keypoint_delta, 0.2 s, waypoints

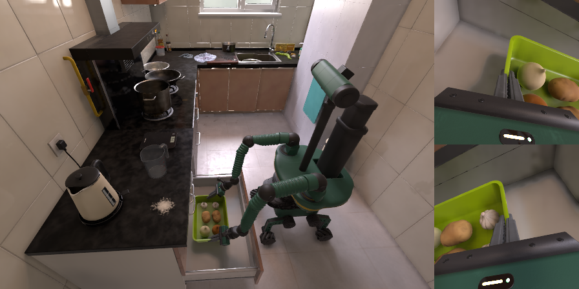R -56 1317 915, -76 63 -15, -6 16 99, 3. L -33 1321 584, -77 64 6, -6 -17 98, 3. Base. Camera 1607, 1 64 77, 100 -1 0

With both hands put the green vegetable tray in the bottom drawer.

R496518494499500506500499497 L497519504500501495499499504
